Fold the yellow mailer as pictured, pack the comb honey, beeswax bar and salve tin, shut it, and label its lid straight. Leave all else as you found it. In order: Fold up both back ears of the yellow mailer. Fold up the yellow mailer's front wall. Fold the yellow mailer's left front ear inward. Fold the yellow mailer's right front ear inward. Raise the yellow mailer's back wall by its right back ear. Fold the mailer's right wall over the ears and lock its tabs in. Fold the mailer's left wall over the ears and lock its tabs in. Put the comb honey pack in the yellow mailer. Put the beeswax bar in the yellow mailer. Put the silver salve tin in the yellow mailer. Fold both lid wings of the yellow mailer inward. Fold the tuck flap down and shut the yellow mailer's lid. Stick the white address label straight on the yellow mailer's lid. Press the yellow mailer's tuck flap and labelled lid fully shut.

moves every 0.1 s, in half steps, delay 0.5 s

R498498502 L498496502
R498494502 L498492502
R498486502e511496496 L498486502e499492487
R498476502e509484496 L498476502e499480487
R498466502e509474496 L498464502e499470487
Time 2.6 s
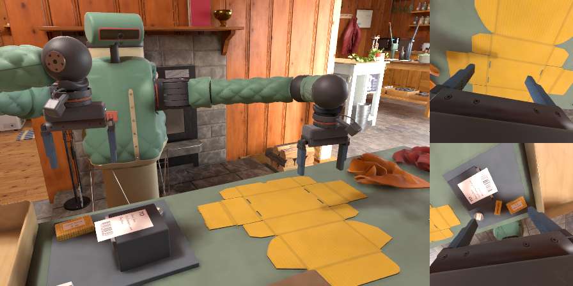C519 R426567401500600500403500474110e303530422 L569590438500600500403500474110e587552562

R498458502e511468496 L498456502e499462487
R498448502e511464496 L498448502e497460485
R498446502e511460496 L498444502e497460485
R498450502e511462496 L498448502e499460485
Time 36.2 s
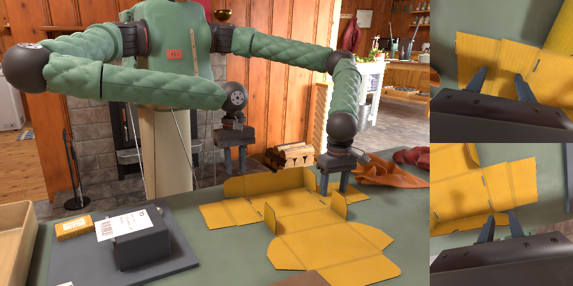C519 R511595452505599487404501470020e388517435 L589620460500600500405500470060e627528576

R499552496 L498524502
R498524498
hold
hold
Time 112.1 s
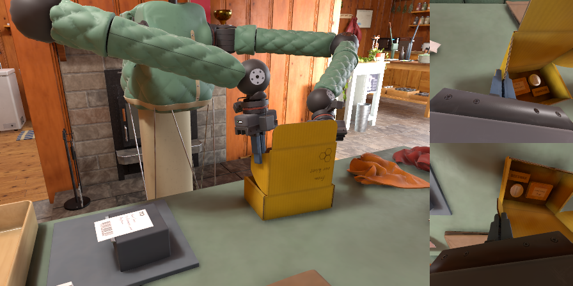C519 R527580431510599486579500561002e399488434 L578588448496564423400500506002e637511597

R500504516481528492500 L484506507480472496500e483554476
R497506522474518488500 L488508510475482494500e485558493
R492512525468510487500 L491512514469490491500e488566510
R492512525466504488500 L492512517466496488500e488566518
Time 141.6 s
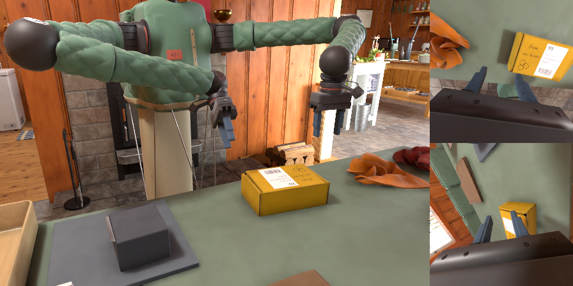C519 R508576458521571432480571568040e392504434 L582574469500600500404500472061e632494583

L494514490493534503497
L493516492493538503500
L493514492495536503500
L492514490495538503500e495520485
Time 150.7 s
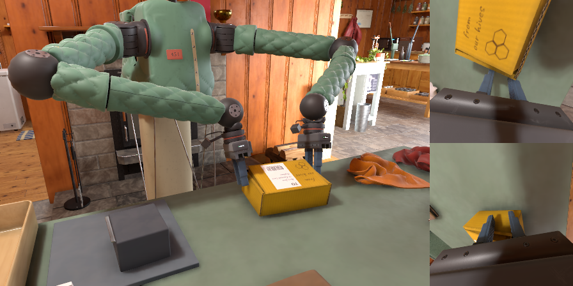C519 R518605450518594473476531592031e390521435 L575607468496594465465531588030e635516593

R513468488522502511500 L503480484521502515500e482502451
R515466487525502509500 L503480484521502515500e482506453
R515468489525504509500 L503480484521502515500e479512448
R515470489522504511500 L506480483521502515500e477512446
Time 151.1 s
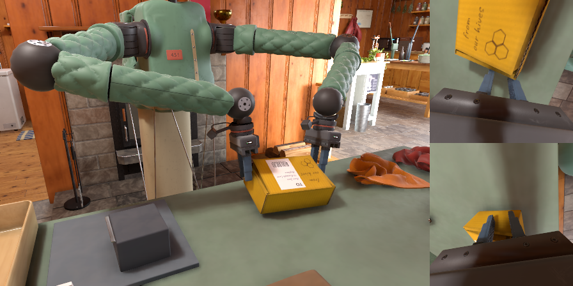C519 R520599448509599489476513596031e393515434 L577603465486597481464513592030e634513588

R516470485522504511500 L506482481521502515500
R518472485522504511500 L506484481521502515500
R516472485522504511500 L504484480522502513500
R515476487521504509500 L504486482520502513500
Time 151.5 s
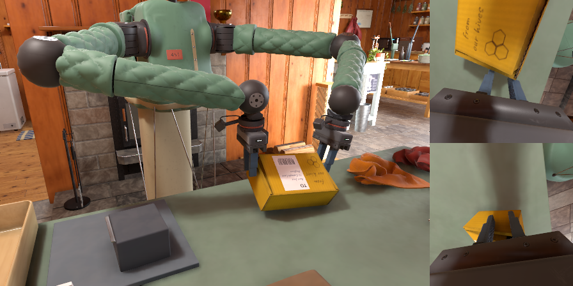C519 R522593445500600505476495597031e397513434 L579599462477597497466494594030e631512581

R513478488519504508500 L503488484516502512500
R510486494 L498492491508502508500
hold
R503496505500502498500
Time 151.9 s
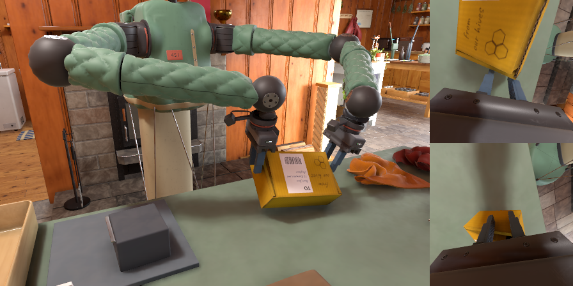C519 R525588441490597521480478595031e404513434 L582597459468594514469476592030e628513573

hold
hold
R498502508495500495500 L491498504495498497500
R493508513488500489500 L485500511487496493500
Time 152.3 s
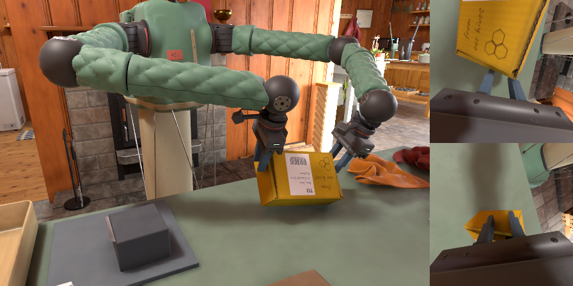C519 R527585438485594531483467593031e409513434 L583595456463590524473465590030e624514566

R489514520481498486500 L482504517482494490500e511498523
R487518522477498485500 L482508518476494489500e514496528
R489520522477498485500 L482508518474496486500
R487522520477498485500 L480510518476496487500
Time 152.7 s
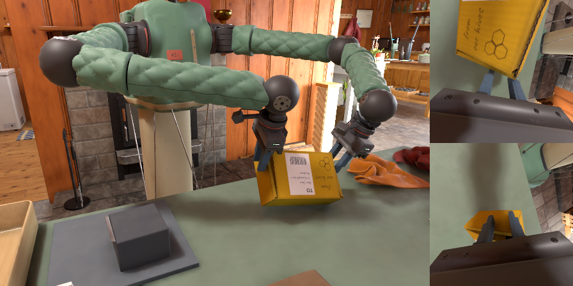C519 R527585439486594531483467593031e409513434 L583595456463590523472466590030e624514566

R487524520475498484500 L480510516476496489500
R487526520475498484500 L480512518474496488500
R489526520475498482500e481508502 L482514518474496486500
R491526521477498483500 L482514517476498487500
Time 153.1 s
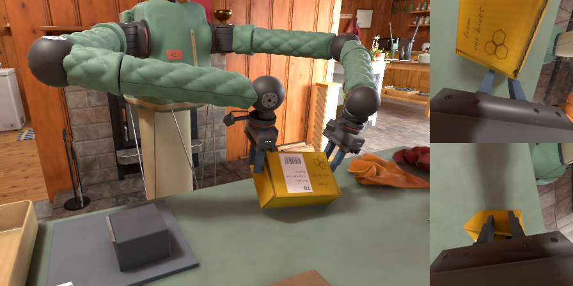C519 R524589442494598517479482596031e403513434 L581597460471595509467481593030e628512573

R491528521475498484500 L482516517474498486500
R490532518475498484500 L482520517474498488500
R492530517475498482500 L484518515474498488500
R493530515477500483500 L485516511476498489500
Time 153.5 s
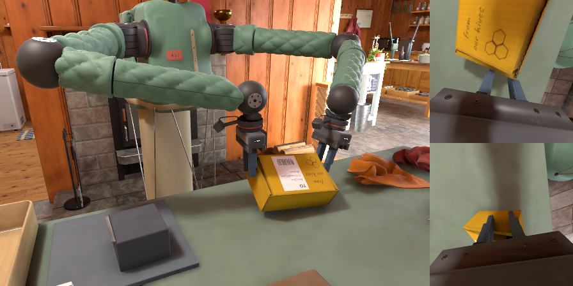C519 R521595446503600499476502597031e397514434 L578600463480598491464501593030e632511582

R495526515479500485500 L488516510478498489500
R497522512482500488500 L488514510482500490500
R498516510486500489500 L488512508485500493500
R498512508490500492500 L489508506489500495500
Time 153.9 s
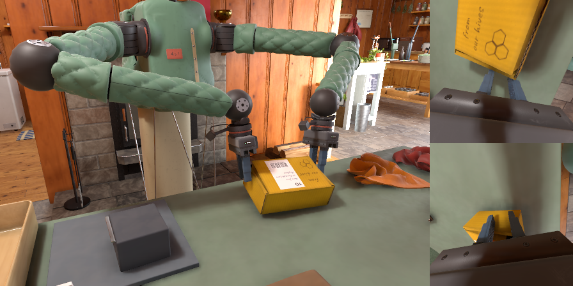C519 R519602449513597481475522594031e392515434 L576605467491596474464521591030e634512589

R493504505493500492500 L497502505492500498500
R486494499e490498500 L507492506
R477472495 L513470507e503486505
R471452494500500500505 L513448507502500500500e502468498
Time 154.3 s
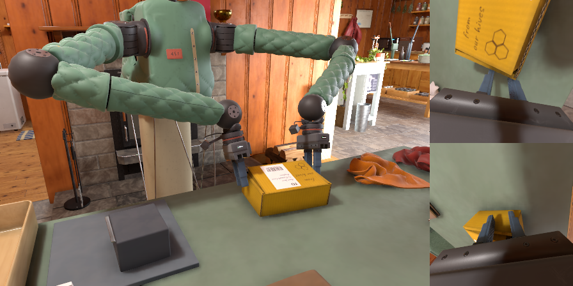C519 R517608451521592467477537590031e390520435 L575608469499592460467537587030e635515594

R463438492 L503440505513500499500
R453432492500500500515 L497444505523502497493
R442428491 L491448504532502495500
R437428490500500500504 L489454504534502495486
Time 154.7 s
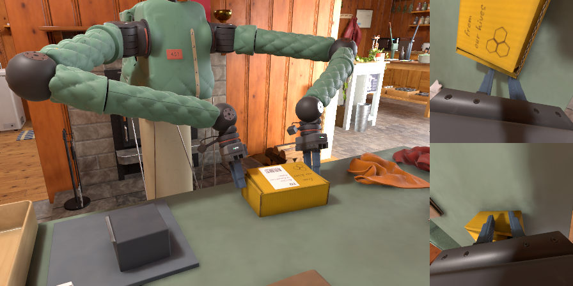C519 R515608451524590464479542588031e388522436 L576608470500590456467542585030e636517596

R444440492 L489462504529502496500
R460458497e461476508 L491468504525502497500
R480476500 L495480505517502498500
L497490503
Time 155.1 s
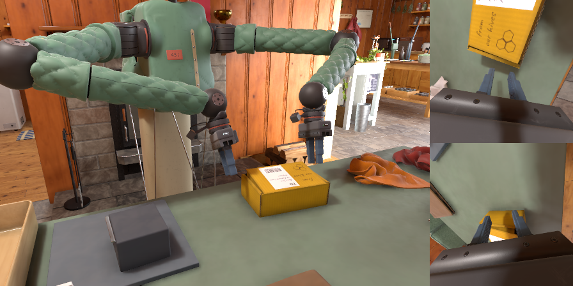C519 R507596450525590463479542588046e378515436 L577597471501594466468533589030e636509595

R500498502
L500498502500500500496
hold
hold
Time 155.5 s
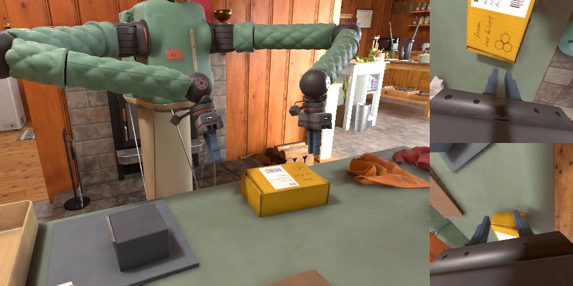C519 R497585448525590463479542588050e365508438 L575590471504599485470515594016e634502587

L500496502
hold
hold
hold
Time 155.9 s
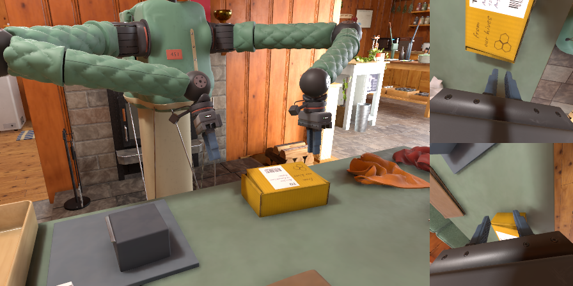C519 R497584448524590464479542588050e364507439 L575590471504599487471514595016e633500585

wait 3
R499498504 L500498502
R501498504
hold
R500496502
hold
hold
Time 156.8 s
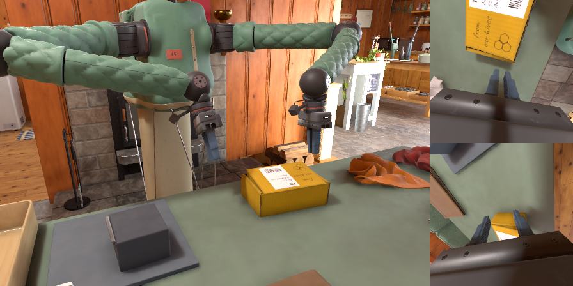C519 R497585448525590463479542588050e364507439 L575590471504599487471514595012e633500585

L484498497502500500500
L463498490504500501500
L437498480507500504500e474506433
Re509500498 L420500472509500504500e465504417
L411500468512500503500e459506409
L410502470512500503500e456516411
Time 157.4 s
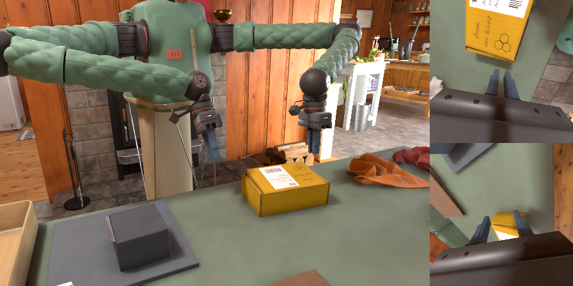C519 R497584448524590464479542588050e364507439 L575590471504599487470514595012e633500585

L422508475510500502500e459516424
L438522482507500504500e463522435
L467528491
L486530497
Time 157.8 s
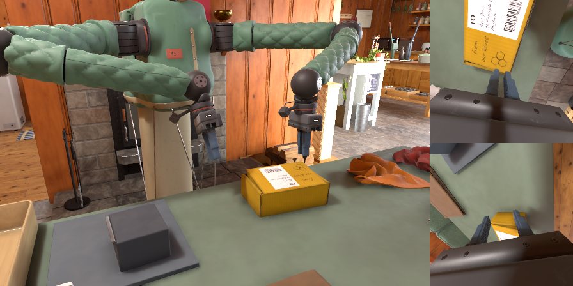C519 R497584448524590463479542588050e364506439 L563590467502600492470509595012e629500574

L500526502
L502522502
L500518502
L500518502
